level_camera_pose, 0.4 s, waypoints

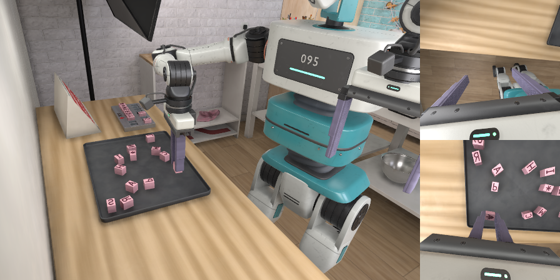R -64 458 697, 0 100 0, -36 0 93, 27. L 304 275 442, 0 100 0, -68 0 73, 128. Base. Camera 530, 3 48 88, 100 -6 0
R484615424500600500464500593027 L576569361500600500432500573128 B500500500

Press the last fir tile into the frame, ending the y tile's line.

R472612445500600500430500572000
